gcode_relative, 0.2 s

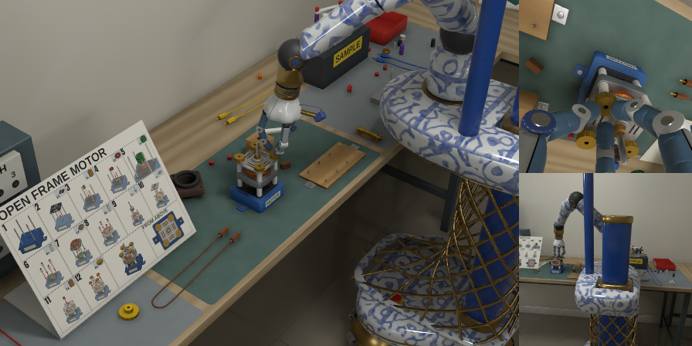R 290 474 152, 10 11 -99, 12 98 13, 13, tips 0 -14 146, 13 7 147, -13 7 147. Base. Camera -622 1701 1257, 49 -62 -61, -79 -62 0

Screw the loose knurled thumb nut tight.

G91 G1 X0.8 Y0.2 Z0.7 A-3.1 B-2.5 C25.1 S12.8
